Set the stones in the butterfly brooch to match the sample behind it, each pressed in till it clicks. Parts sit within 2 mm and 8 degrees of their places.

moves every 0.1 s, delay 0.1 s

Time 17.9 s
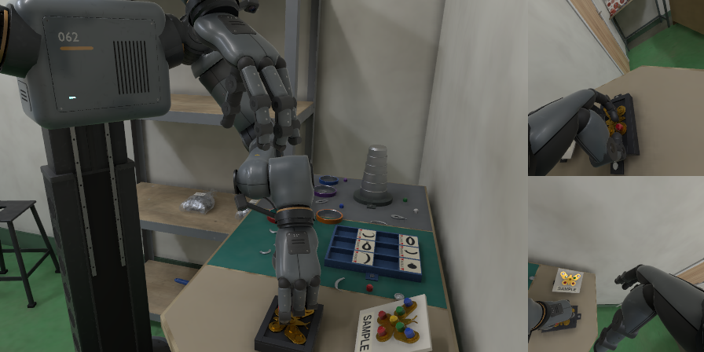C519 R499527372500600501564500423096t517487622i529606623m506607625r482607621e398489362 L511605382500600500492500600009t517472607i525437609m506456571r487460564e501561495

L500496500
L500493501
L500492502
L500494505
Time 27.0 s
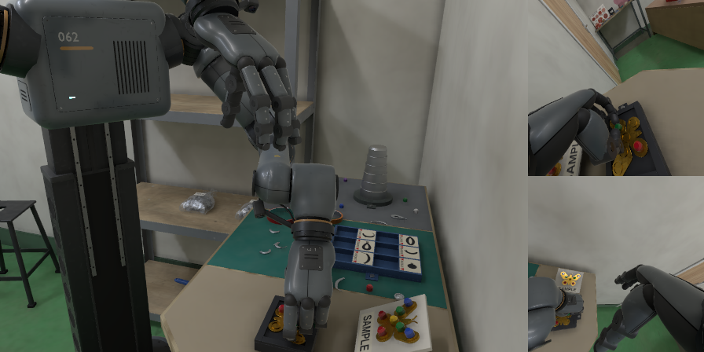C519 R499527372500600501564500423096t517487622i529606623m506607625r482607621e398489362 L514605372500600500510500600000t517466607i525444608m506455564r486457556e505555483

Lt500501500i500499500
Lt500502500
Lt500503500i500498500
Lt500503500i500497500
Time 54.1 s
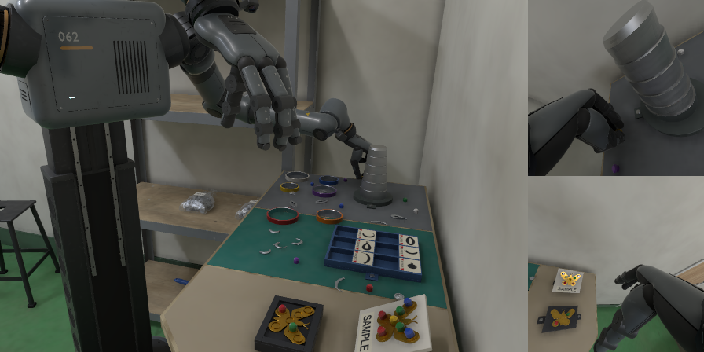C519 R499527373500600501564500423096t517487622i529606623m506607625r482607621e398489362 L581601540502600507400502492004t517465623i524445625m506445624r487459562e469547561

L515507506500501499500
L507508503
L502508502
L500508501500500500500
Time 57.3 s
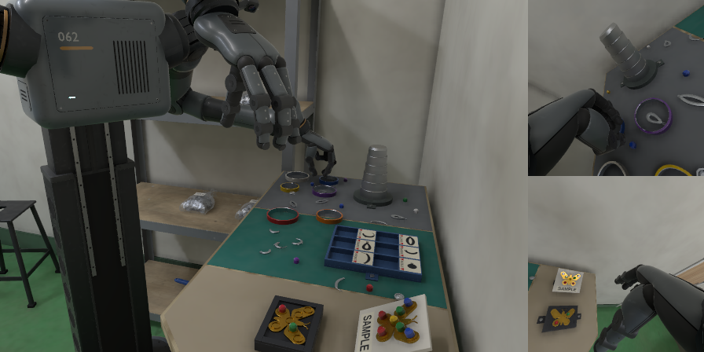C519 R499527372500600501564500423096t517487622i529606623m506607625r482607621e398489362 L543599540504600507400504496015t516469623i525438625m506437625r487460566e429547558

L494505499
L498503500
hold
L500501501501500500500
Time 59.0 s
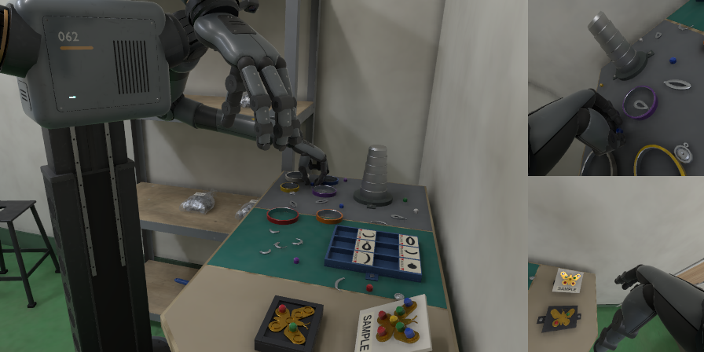C519 R499527372500600501564500423096t517487622i529606623m506607625r482607621e398489362 L540606539503600507400504496014t516468623i525438625m506437625r487460566e428549555

Lt501498501i500503500m500503500
L500503501t501496501i499506500m500506500
hold
Lt501494500i499506500m500506500
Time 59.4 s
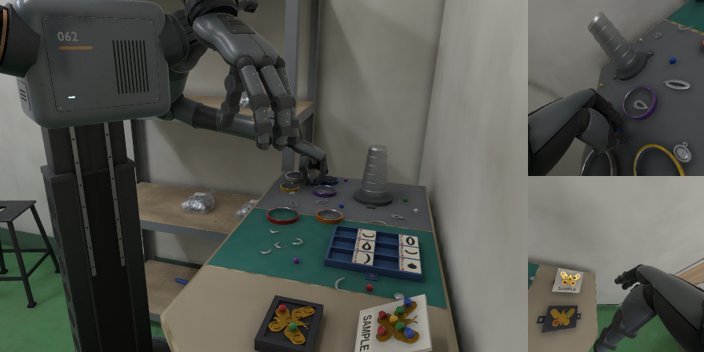C519 R499527372500600501564500423096t517487622i529606623m506607625r482607621e398489362 L540606539503600507400504496009t516467624i525441625m506441625r487460566e427549555

Lt501492500i499506500m500506500
Lt501492499
Lt501493498i500502499m500501499
Lt501493497i500502498m500501498r500500498
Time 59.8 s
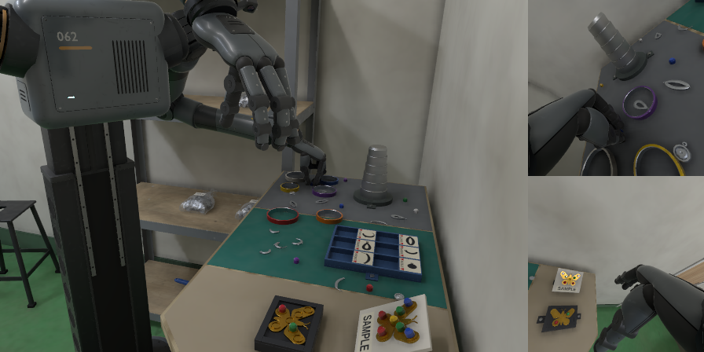C519 R498527372500600501564500423096t517487622i529606623m506607625r482607621e398489362 L540606539503600507400503496003t516466625i524446626m506446626r487460566e428549556

Lr500500497
Lm500501499
L501504501r500499498
hold
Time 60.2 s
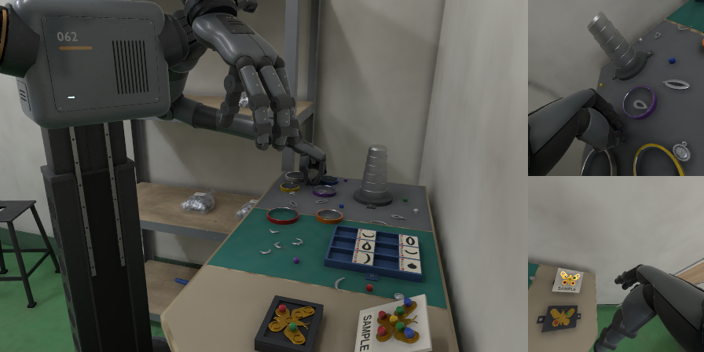C519 R498527372500600501564500423096t517487622i529606623m506607625r482607621e398489362 L540606539503600507400503496004t516466624i524446624m506446624r487460564e428549556

hold
L501502501
L501501501
L501499501
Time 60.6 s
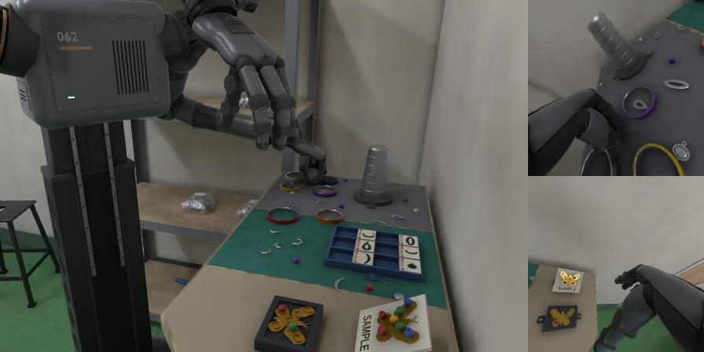C519 R499527372500600501564500423096t517487622i529606623m506607625r482607621e398489362 L540606539503600507400503496004t516466624i524445624m506446624r487459563e427549556

L501497501
L500497500
L500498500
hold
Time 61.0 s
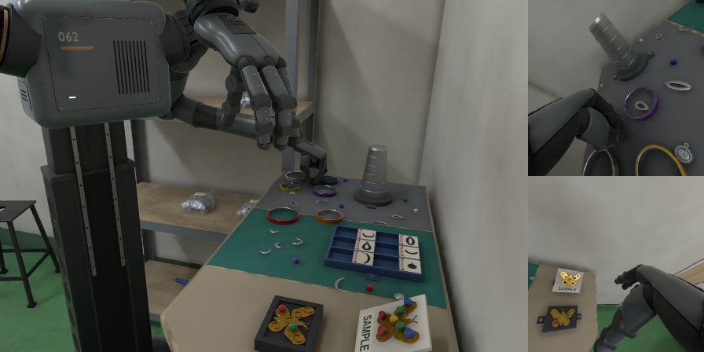C519 R499527372500600501564500423096t517487622i529606623m506607625r482607621e398489362 L540605539503600507400503496000t517461623i524447624m506446624r487459563e427548556

Lr500500499
hold
hold
Lt500499500i500500501
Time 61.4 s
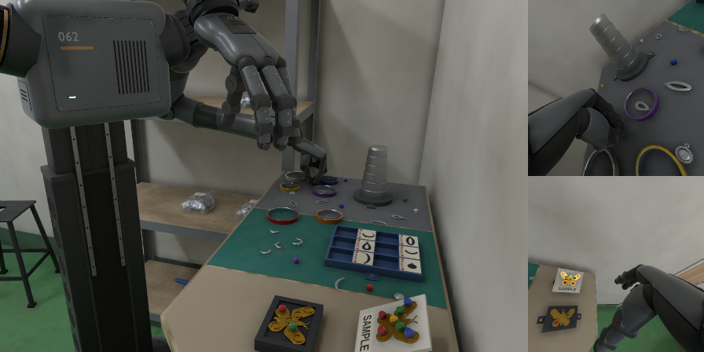C519 R499527372500600501564500423096t517487622i529606623m506607625r482607621e398489362 L540605539503600507400503496000t517460623i524447624m506446624r487459562e427548556

Lt500503500i500496500m500496500r500501502
Lt500507501i501492501m500493501r500501504
Lt500508501i501490501m500492501r500501505
Li501494500r500500503
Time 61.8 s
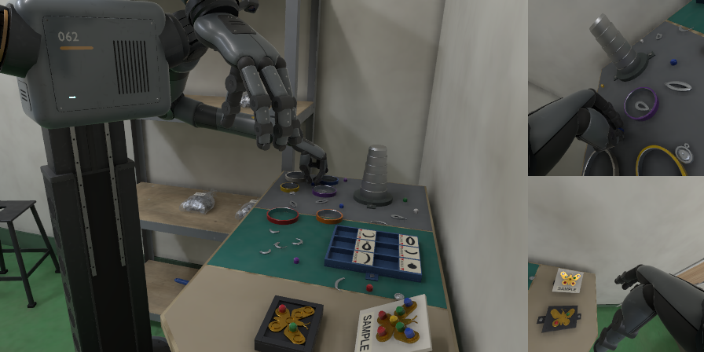C519 R499527372500600501564500423096t517487622i529606623m506607625r482607621e398489362 L540605539503600507400503496006t517464623i525441625m506441624r487460565e427548556

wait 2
Lt500501500
hold
L501499501
L501501501
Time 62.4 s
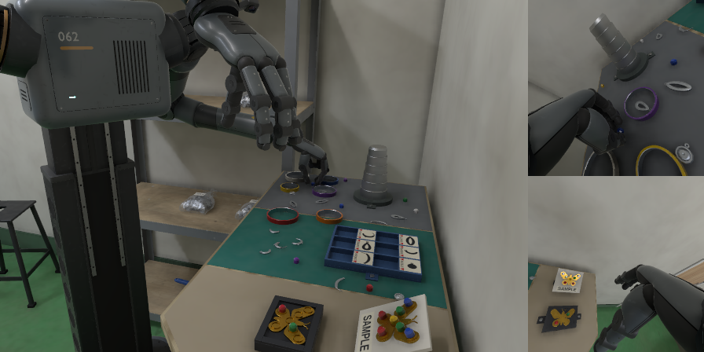C519 R499527372500600501564500423096t517487622i529606623m506607625r482607621e398489362 L540605539503600507400503496014t517468624i525437624m506438625r487460567e427548556

L501503500
L500505500
L500505500
hold
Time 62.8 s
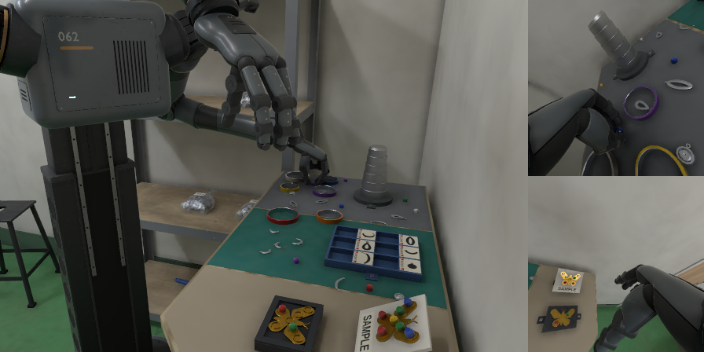C519 R499527372500600501564500423096t517487622i529606623m506607625r482607621e398489362 L541606539503600507400504496015t517469624i525437624m506438625r487460567e428549556

L500503500
Lt500497500i500502500m500503500
Lt500495500i500504500m500506500
hold
Lt501494499i500504500m500506499
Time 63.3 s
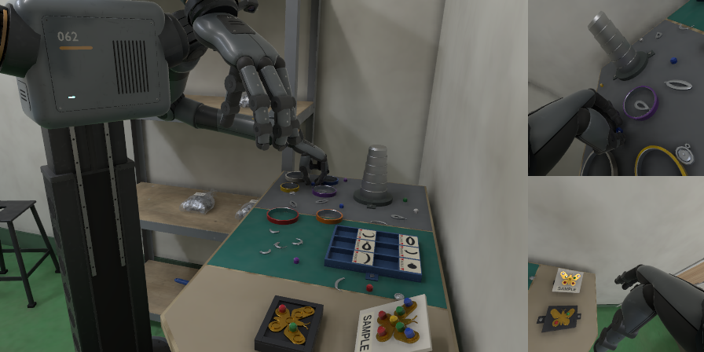C519 R499527372500600501564500423096t517487622i529606623m506607625r482607621e398489362 L541606539503600507400503496012t516468624i525439624m506440625r487460567e428549556

Lt501493499i500504500m500506499
Li500504500m500505500
Lt501493499i500505500
L501504501t501495499i500501500m500500499
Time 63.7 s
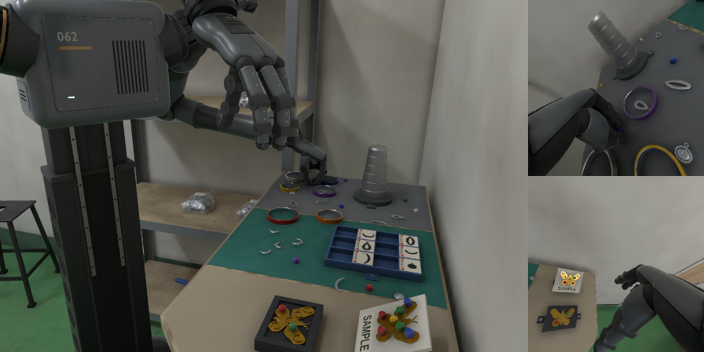C519 R498527372500600501564500423096t517487622i529606623m506607625r482607621e398489362 L540606539503600507400503496004t516466624i524444625m506447625r487460567e428549556

Lt501493498i500501499m500501499r500500498
Lr500500497
Lt501491498i500503499m500502500
Lt501492498r500500497
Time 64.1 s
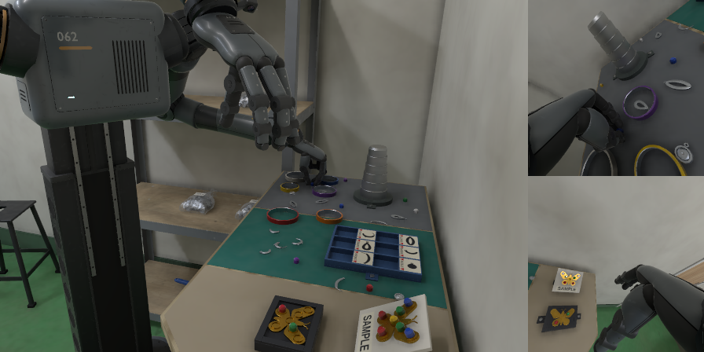C519 R498527372500600501564500423096t517487622i529606623m506607625r482607621e398489362 L540606539503600507400503496004t516466624i524444624m506448624r487460564e428549556

hold
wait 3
L501502501
L501500501i500502499r500499499
L501498501r500499500
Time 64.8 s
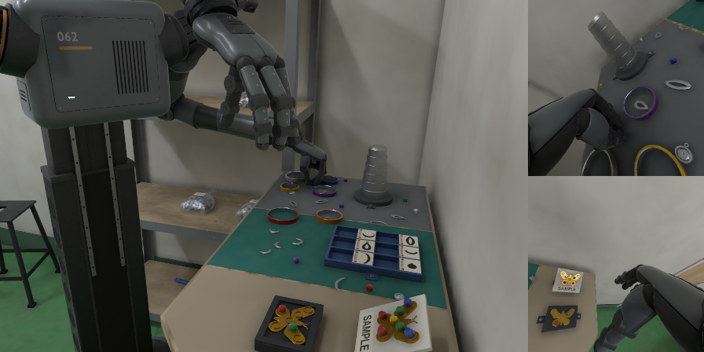C519 R499527372500600501564500423096t517487622i529606623m506607625r482607621e398489362 L541606539503600507400503496002t516465624i524444625m506448625r487459562e428549556

L500497500t501494498
L500497500t501496499m500502499
Li500501500m500501500
L500499500t500499500
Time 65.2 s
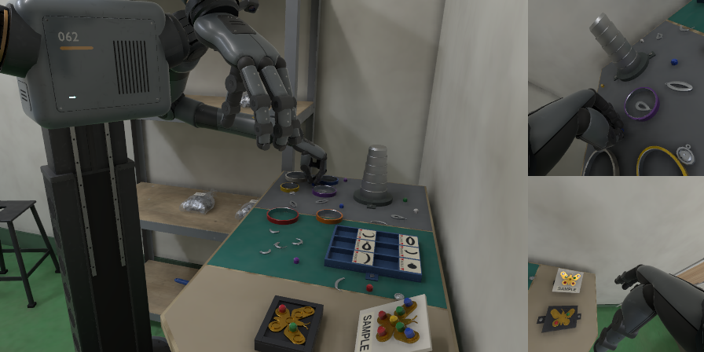C519 R499527372500600501564500423096t517487622i529606623m506607625r482607621e398489362 L541605539503600507400503496000t517460623i524446624m506449624r487459562e428548556

hold
hold
Lr500501501
Lm500500499
Lt500501500i500498500m500497500r500500501
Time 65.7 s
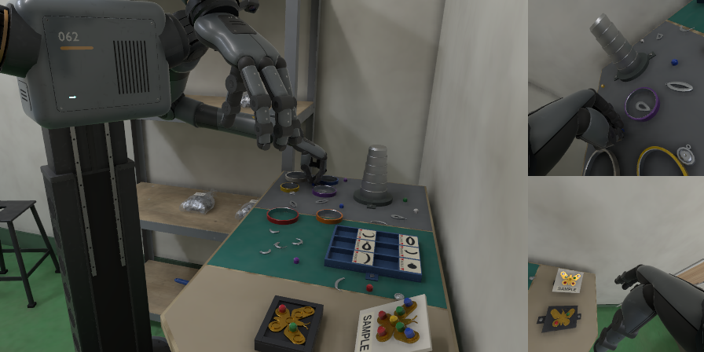C519 R499527372500600501564500423096t517487622i529606623m506607625r482607621e398489362 L541605539503600507400503496000t517460623i524446624m506449625r487459562e428548556

Lt500506500i501495500m500492500r500500503
Lt500508501i501492501m500489501r500500504
Lt500507501
Li500496500m500495500
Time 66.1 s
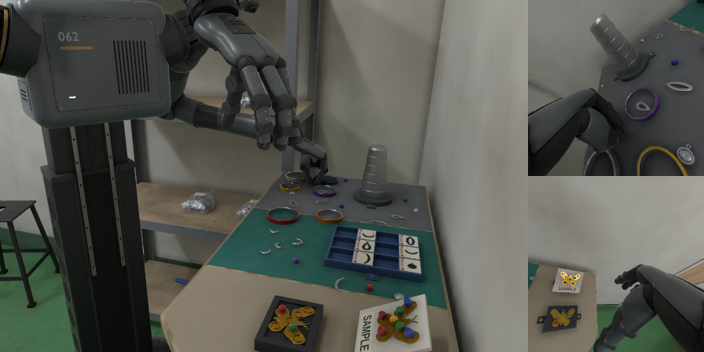C519 R499527373500600501564500423096t517487622i529606623m506607625r482607621e398489362 L541605539503600507400503496006t517465623i525441624m506442624r487460565e428548556

Lt500502500
hold
hold
L501502500
L502503500
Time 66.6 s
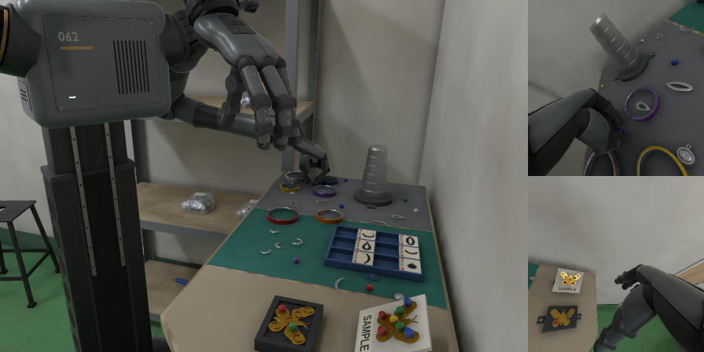C519 R499527372500600501564500423096t517487622i529606623m506607625r482607621e398489362 L541605539503600507400503496015t517469624i525437624m506437624r487459567e428548556

L501503500
L500502500
L500501500
hold
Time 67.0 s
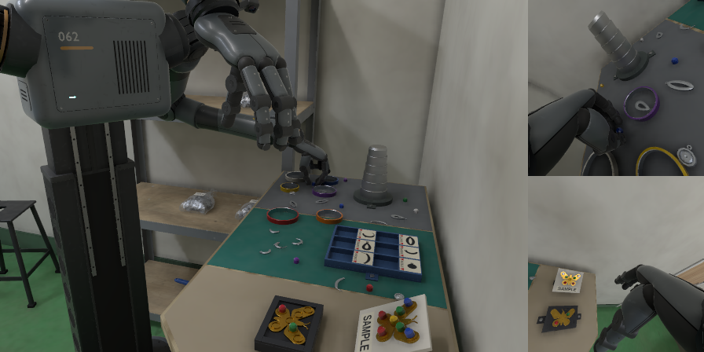C519 R499527372500600501564500423096t517487622i529606623m506607625r482607621e398489362 L541606539503600507400503496015t517469624i525437624m506437624r487459567e428549556

hold
Lt500495500i500504500m500505500
hold
Lt500495500i500504500m500505500
Lt500495500i500504500m500505500
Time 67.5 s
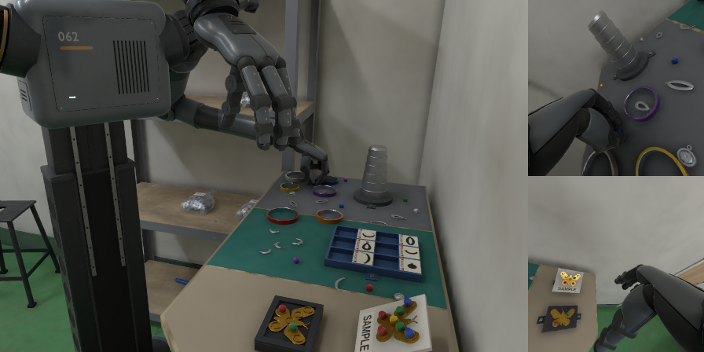C519 R499527372500600501564500423096t517487622i529606623m506607625r482607621e398489362 L541606539503600507400503496006t517465624i525441624m506442625r487459567e428549556

Lt500495500i500504500m500505500
Lt500500499m500505500
Lt501497498i500501499m500501499r500500499
Lr500500498
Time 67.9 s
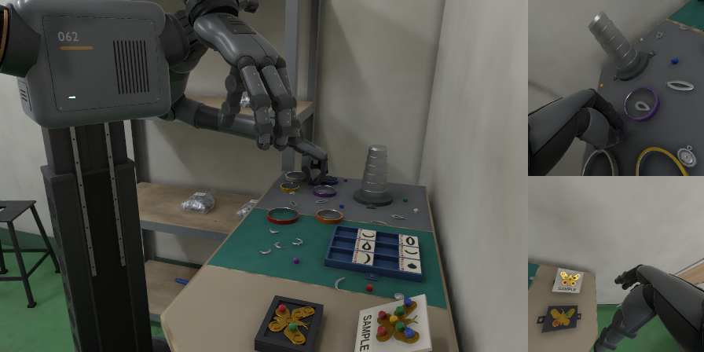C519 R499527372500600501564500423096t517487622i529606623m506607625r482607621e398489362 L541606539503600507400503496003t517464624i524443625m506446625r487459567e428549556

Lm500499499r500500497
L499501500500498500500t500497500
L499501499500495500500
L498500498500493500500
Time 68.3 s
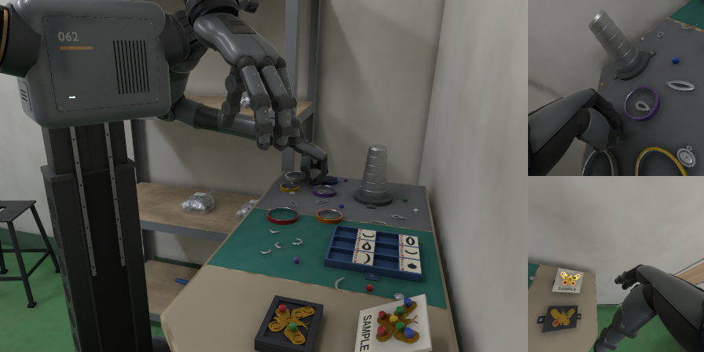C519 R499527373500600501564500423096t517487622i529606623m506607625r482607621e398489362 L541606539503600507400503494002t517462623i524442624m506445624r487459564e428549555

L498501498500491500500
L497501497500488500500e500510489
L497501497500485500500e502508492
L497501497500483500500e504506495
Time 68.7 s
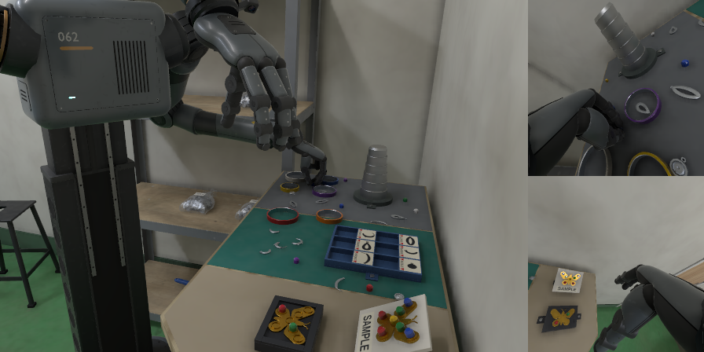C519 R499527372500600501564500423096t517487622i529606623m506607625r482607621e398489362 L540606538502600508402504479002t517462623i524442624m506445624r487459564e427553551

L497501496500482500500e507506497
L497501496500482500500e509506498
L497501496500482500500e511505499
L498501496500482500500e513505500
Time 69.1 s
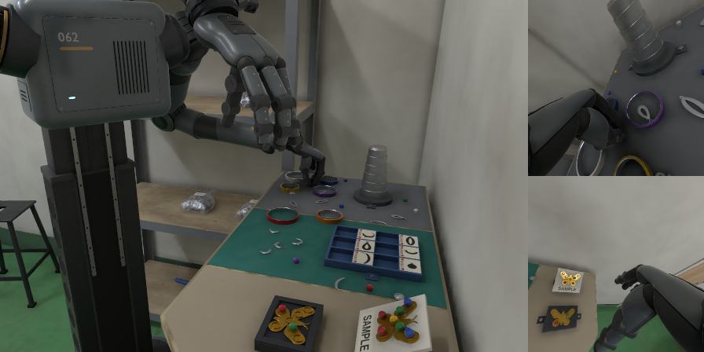C519 R499527372500600501564500423096t517487622i529606623m506607625r482607621e398489362 L539606537500600508411504454001t517461623i524442624m506445624r487459564e430556549

L498501495500482500500e515505501
L498501495500481500500e516505501
L498501496500482501500e517505500
L499501496500482501500e517508496
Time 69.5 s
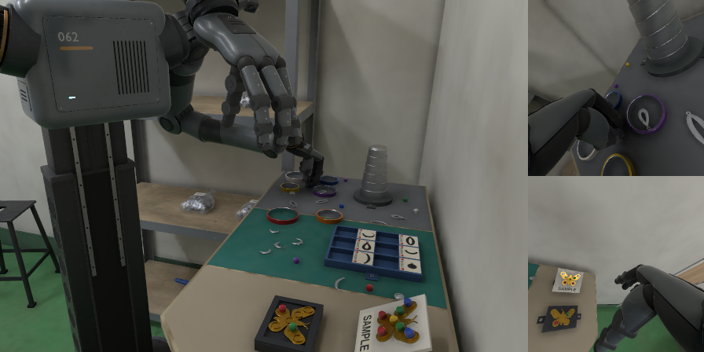C519 R499527372500600501564500423096t517487622i529606623m506607625r482607621e398489362 L537606535498600507429503430001t517461623i524442624m506445624r487459564e437558549

L499501496500483500500e514512490
L499501496500484500500e512513486
L499501497500486500500
L499501497500488501500
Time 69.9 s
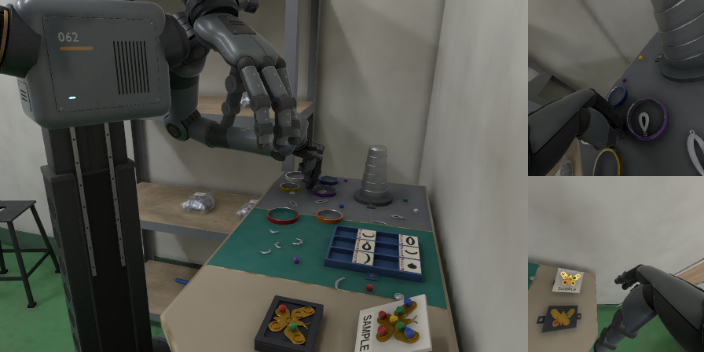C519 R499527372500600501564500423096t517487622i529606623m506607625r482607621e398489362 L537606533496600506446503416001t517461623i524442624m506445624r487459564e441562546

L499501498500491501500
L500501499500494500500e507502499
L500501499500497500500
L500501500
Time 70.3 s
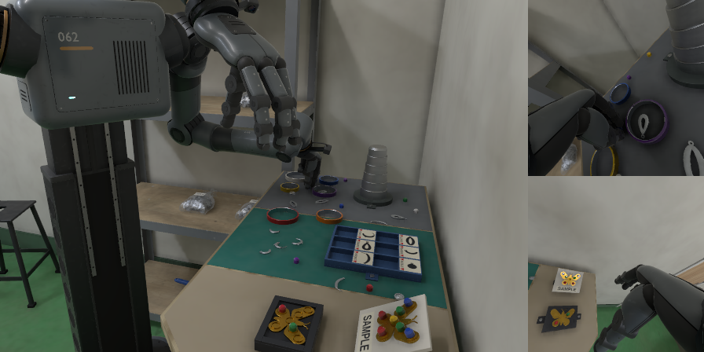C519 R499528372500600501564500423096t517487622i529606623m506607625r482607621e398489362 L537606532496600506456503410001t517461623i524442624m506445624r487459564e444565542

hold
L500501500500500500500
hold
Lt500499500
Lt500501500i500499500
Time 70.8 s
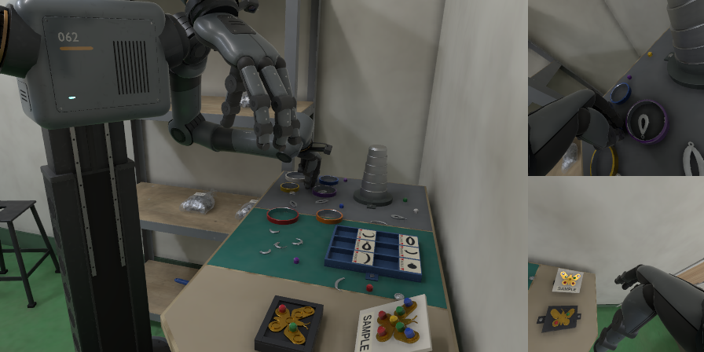C519 R499527372500600501564500423096t517487622i529606623m506607625r482607621e398489362 L537606532495600506456503410001t517461623i524442624m506445624r487459564e445565543

Lm500499500
Lt500502500i500498500m500498500
Lt500502500i500498500m500497500
Lt500503500i500497500m500496500
